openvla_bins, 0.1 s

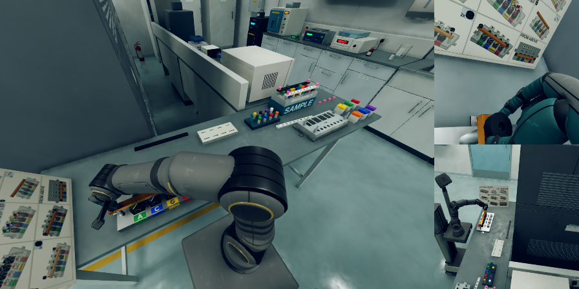R -345 202 474, 0 70 72, -97 -19 18, 11, tips 11 23 104, 15 57 105, 6 37 59. Base. Camera 584, 0 -70 -72

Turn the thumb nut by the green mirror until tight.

127 128 128 127 147 149 1 128 128 128 128 129 128 128 128 128 128 128 128
